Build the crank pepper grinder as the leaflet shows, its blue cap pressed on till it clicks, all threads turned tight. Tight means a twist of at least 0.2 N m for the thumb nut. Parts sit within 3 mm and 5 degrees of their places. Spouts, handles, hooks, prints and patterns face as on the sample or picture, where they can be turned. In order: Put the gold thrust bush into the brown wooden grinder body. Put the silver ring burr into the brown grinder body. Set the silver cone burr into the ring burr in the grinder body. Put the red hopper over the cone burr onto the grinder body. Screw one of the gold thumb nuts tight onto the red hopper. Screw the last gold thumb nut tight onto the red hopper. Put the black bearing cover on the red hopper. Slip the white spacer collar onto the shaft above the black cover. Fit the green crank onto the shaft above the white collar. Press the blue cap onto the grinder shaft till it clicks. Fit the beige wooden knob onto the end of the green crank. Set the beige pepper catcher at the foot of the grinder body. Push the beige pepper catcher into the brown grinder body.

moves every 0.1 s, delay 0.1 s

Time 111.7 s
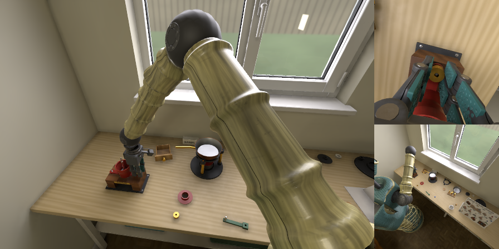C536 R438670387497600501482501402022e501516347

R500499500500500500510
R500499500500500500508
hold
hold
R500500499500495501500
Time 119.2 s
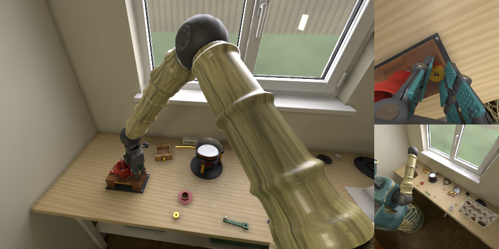C536 R438670387496600501554503416022e506518350

R500499499498554500500
R500499499498552500500
R500499500498535500500
R500499500498514500500
hold
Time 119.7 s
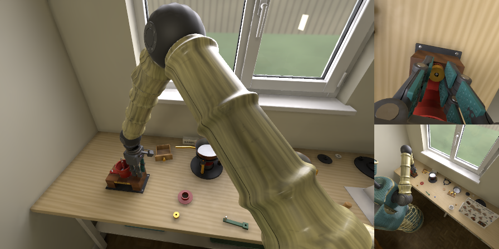C536 R438670387497600501475501403022e493514341

hold
hold
hold
R500499499
R500498499
R500498499500500500500
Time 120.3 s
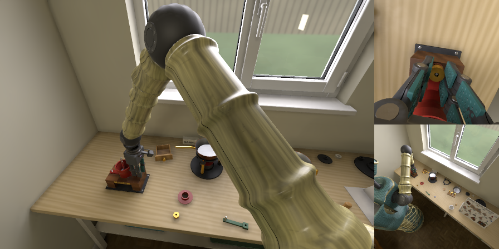C536 R438670387497600501474500403022e492514340

hold
hold
R500498499500500500510
R500498499500500500508
hold
hold
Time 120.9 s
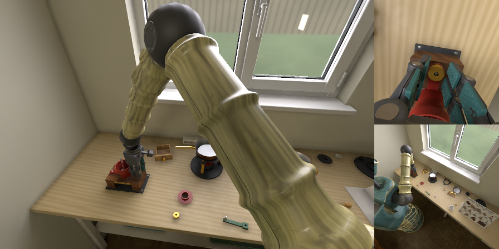C536 R438669387497600501474500403030e492514340

R500500500500491500500
R501499500501470502500
R501499500503452503500
R501499501503445502500
R500500500503445500500
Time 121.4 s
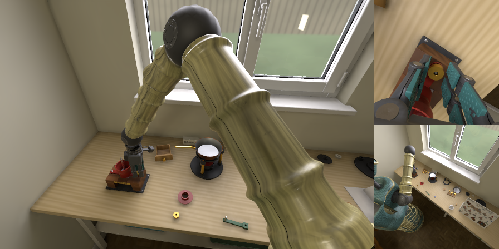C536 R438669387494600501524503403031e500515346

R499500500504445499500e527512518
R499500500504445499500
R500499500504445500500e528515518
R501500500503445500500
R501500500503445499500
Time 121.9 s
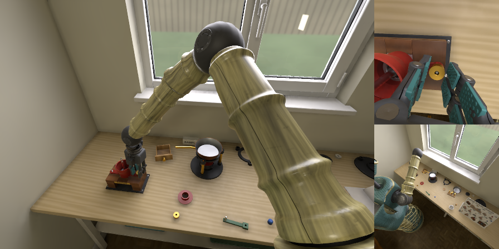C536 R438669387493600501596507472031e516522356

R500500500504445499500e524519514
R499500500504445500500
R499500499503444500500e522519512
R501500500503444499500
R500500500504445499500
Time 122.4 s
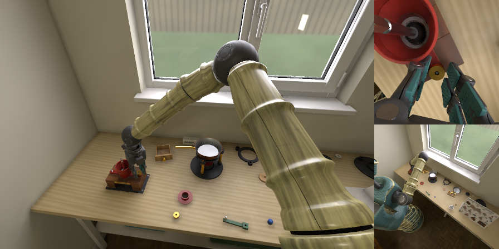C536 R438669387494600501573504569031e530533364

R499500500504446500500
R500500499503447500500
R500500499503448499500e512515506
R500500500504448499500
R499500500504447499500
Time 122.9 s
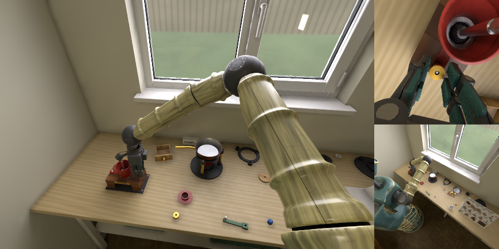C536 R438669387494600501481498598031e538543368

R500500500503447499500
R500499500503447499500
R500500500503447500500
R500500499503447500500
R500500499504447499500e510518504
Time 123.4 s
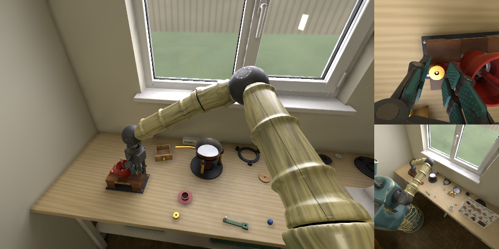C536 R438669387493600501408494538031e544551371

R500500500504448499500
R500500500503449500500
R500500500503450500500
R499500499504450499500
R499501499503449498500
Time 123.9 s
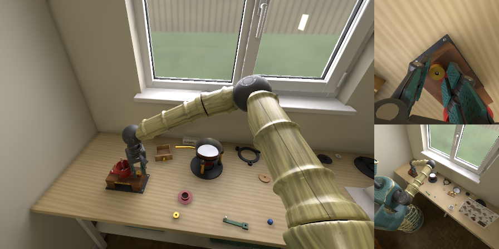C536 R438669387493600501416495446031e549558372

R499501500502449497500e501515502
R499501501502456497500
R500502500501475498500
hold
R500499499500499500500
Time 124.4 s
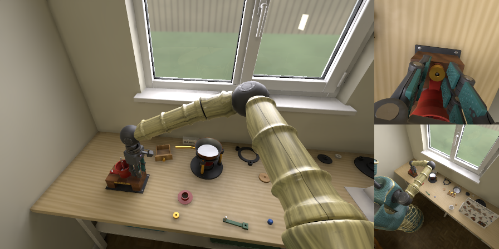C536 R438670387497600500471499404031e549563373

hold
R500500500
hold
hold
R499500499
hold
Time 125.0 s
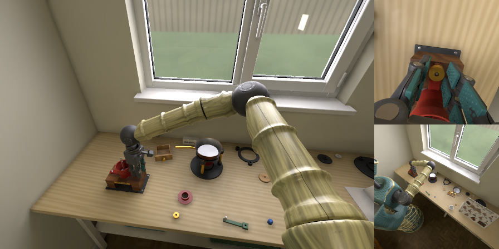C536 R438670387497600500471499404031e549563373

hold
R500500500500500500482
hold
hold
hold
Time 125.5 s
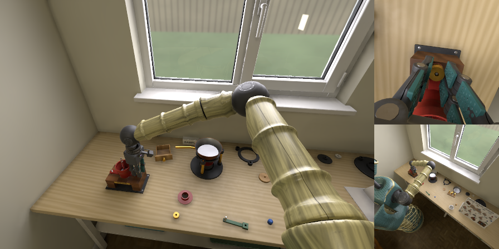C536 R438670387497600500471499404023e549563373

hold
R500500499500515500500
R499500499499536500500e495488498
R499500499498548500500
R500500499498550501500
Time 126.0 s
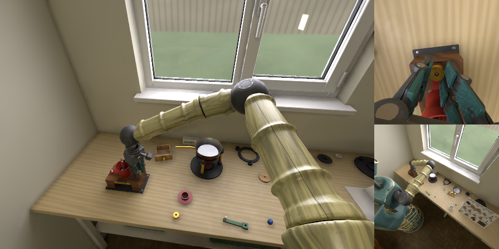C536 R438669387497600501440499420022e547561373

R500500499498551501500e496488498
R500500500498551501500
R500500499498551501500
R500500499498551501500
R500500499497551501500
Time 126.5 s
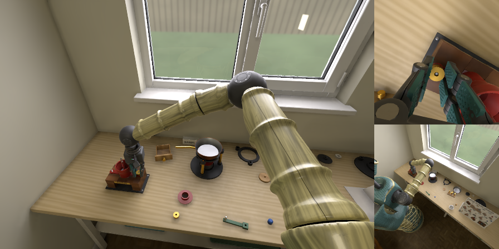C536 R438669387497600502400497502022e544555372

R500500499498552502500
R500500499498553501500
R500500499498553501500
R500500499498553501500
R500500499498553501500e490486496
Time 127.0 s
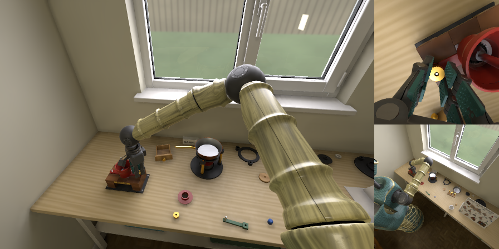C536 R438670387497600501446497584022e541549370

R500500499497553501500
R500500499497553500500
R500500499497553500500e486484494
R500500499498554500500
R500500499498554500500
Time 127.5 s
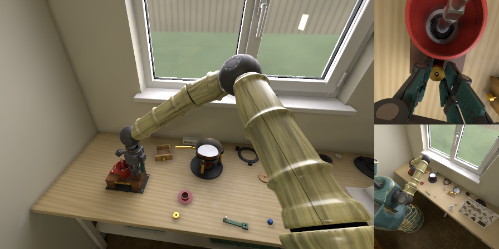C536 R438670387497600501541500591022e535542368

R500500499497554501500
R500500499497554501500
R500499499498555501500e481481489
R500499499498556501500
R499499499498556501500e477480486
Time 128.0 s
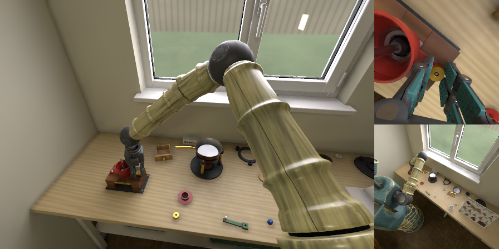C536 R438670387497600501599503513022e526532363

R500499499497556501500
R500499499497556500500
R500499499498556500500e471481482
R500499499498556500500
R499499499498556500500
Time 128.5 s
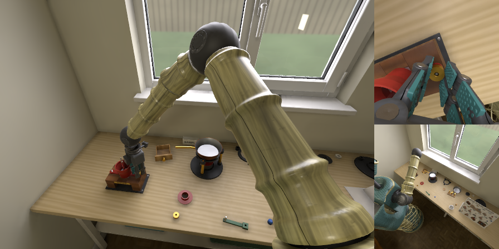C536 R438670387496600501560503420022e513522355

R500499499498552500500
R500499499498544500500e489495493
R500499499498532500500
R500499499498516500500
Re503502502
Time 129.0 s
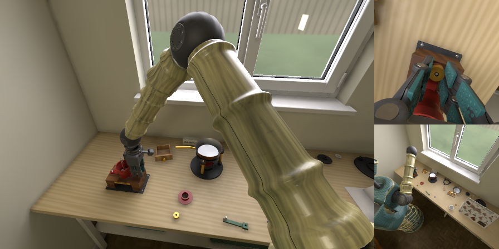C536 R438670387496600501486501401022e503517348

hold
hold
R500499499500499500510
R500499499500499500508
hold
hold
